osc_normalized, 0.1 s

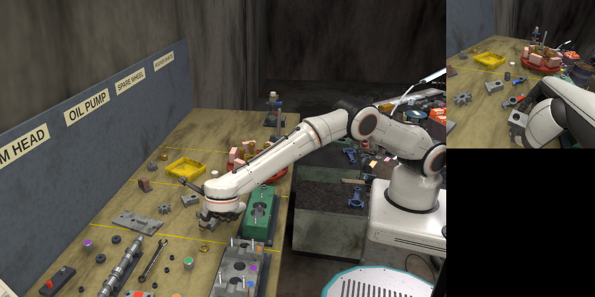R 665 362 21, 43 -3 -90, -7 -100 0, 21, tips 22 37 176, 21 97 178, 9 61 105, -14 57 94, -30 55 85. Camera 247 1145 737, 37 -81 -46, -92 -39 -4

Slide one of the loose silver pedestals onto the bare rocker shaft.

[0.000, 0.000, 0.000, 0.000, 0.000, 0.000, 0.90, 0.006, 0.070, -0.012, 0.011, -0.073, -0.017, 0.001, -0.001, -0.020, 0.000, 0.006, -0.026, -0.002, 0.006, -0.020]
